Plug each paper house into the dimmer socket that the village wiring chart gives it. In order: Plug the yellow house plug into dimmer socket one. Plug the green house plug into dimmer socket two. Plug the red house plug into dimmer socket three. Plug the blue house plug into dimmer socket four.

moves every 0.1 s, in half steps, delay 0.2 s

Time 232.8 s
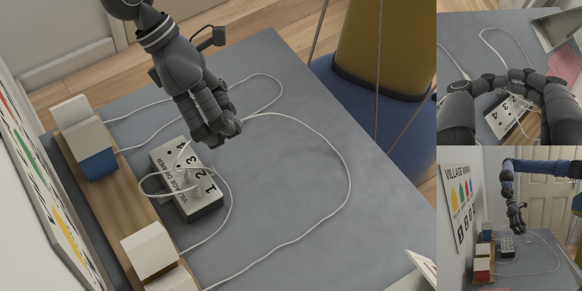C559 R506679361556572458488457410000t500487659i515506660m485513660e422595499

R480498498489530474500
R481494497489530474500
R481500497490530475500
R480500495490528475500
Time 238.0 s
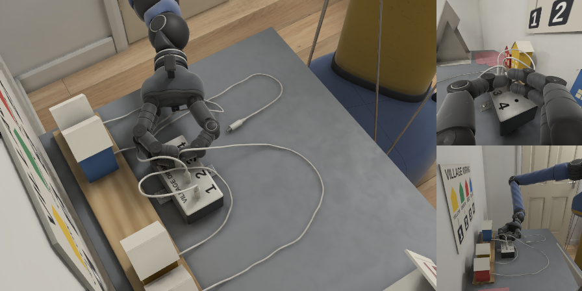C559 R485688352509506401400503491000t500487659i515505660m485513660e426634522

R503496500
hold
R501494501
hold
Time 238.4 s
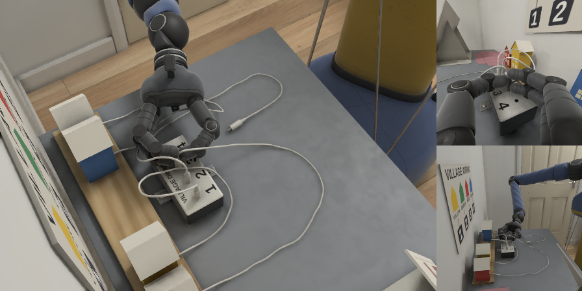C559 R485688352509506401400503491000t500487659i515505660m485513660e425634522

hold
Rm500489494
Rt500508495i500497497m500494496
Rt500498498i500507499m500501498
R504496501t500492499i500514500m500507499
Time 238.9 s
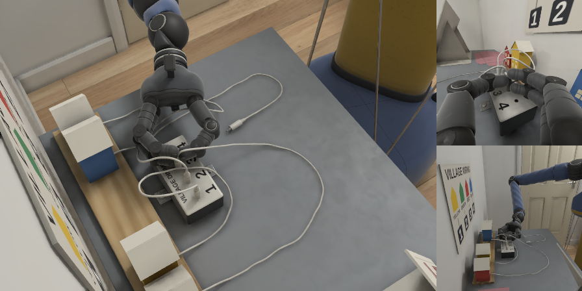C559 R485688352509506401400504491000t500487659i515505660m485513660e426634522

Rt500491500i500514500m500508500
Rt500492501i500510501
Rt500497501m500503501
Ri500501500
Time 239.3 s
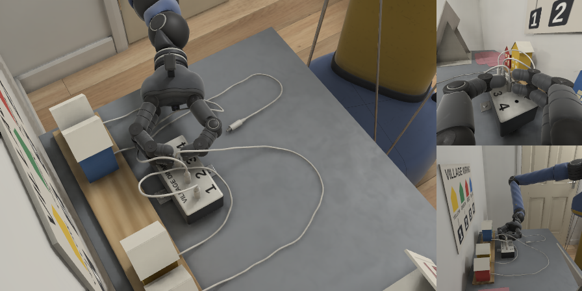C559 R485688353509506401400504491013t500481658i515516659m485517659e426634522

hold
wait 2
R500496506
R501494511
R501492520
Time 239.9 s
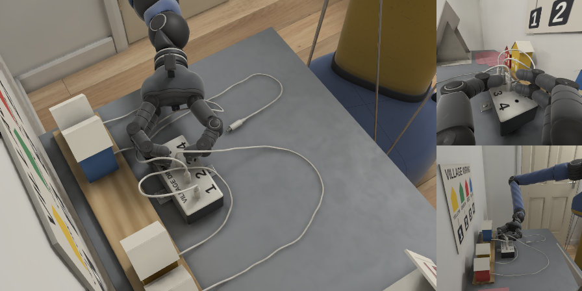C559 R485688353509506401400504491020t500478659i515520660m485520660e426634522

R503488527
R504486531502496504500
R506484529503490508500
R507482525505484515500
